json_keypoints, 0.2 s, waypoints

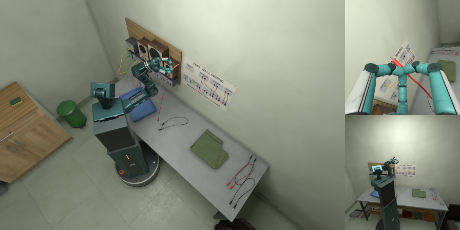R 105 -485 734, -33 -91 -25, -41 38 -83, 0, tips 0 -5 134, 9 5 138, -9 5 138. Base. Camera -752 -225 1620, 50 -15 -86, -29 -96 0
{"arm": {"points": [144.6, -375.5, 763.9, 108.7, -488.4, 742.2, 100.5, -480.8, 725.4], "thumb": [0.0, -4.6, 133.7], "index": [9.1, 5.2, 137.8], "middle": [-8.9, 5.1, 137.9]}, "base": [0.0, 0.0, 0.000]}

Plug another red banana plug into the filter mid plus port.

{"arm": {"points": [147.0, -373.1, 793.5, 110.8, -488.4, 784.8, 97.0, -476.9, 756.0], "thumb": [0.0, 9.2, 121.7], "index": [-15.9, -8.8, 110.7], "middle": [16.1, -9.9, 110.9]}, "base": [-0.1, 0.0, 0.000]}
